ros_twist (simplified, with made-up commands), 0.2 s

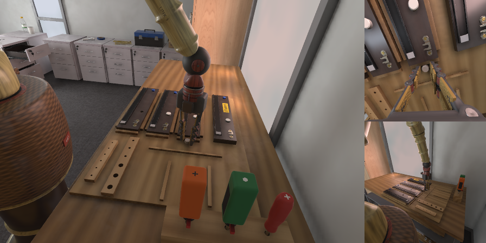R 639 -65 44, -1 0 -100, 86 -52 -1, 28. Base. Camera 494 -615 487, 18 81 -55, 98 -17 6

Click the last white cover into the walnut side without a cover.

twist: {linear: {x: 0.000, y: 0.000, z: 0.000}, angular: {x: 0.00, y: 0.00, z: 0.00}}
gripper: {position: 0.010}
cmd_vel: {linear: {x: 0.000, y: 0.000}, angular: {z: 0.00}}
